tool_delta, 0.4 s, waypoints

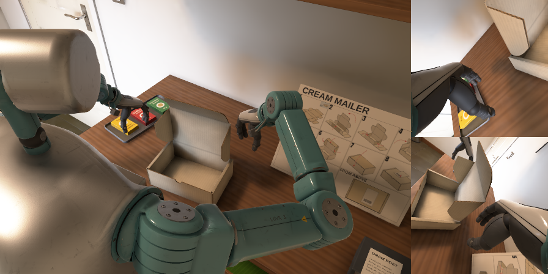R 108 654 692, 0 100 0, -48 0 88, 45, tips 15 17 124, 21 77 126, 4 77 125. L -272 724 867, -4 100 -3, -68 -5 -73, 73, tips 15 -3 124, 21 -90 126, 4 -90 125. Base. Camera 847, -2 68 74, 100 3 0

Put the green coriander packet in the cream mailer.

R500500501500500500499t500500500i500500500m500499500 L371395508505502471501t500499500i500500500m500500500 B500500500
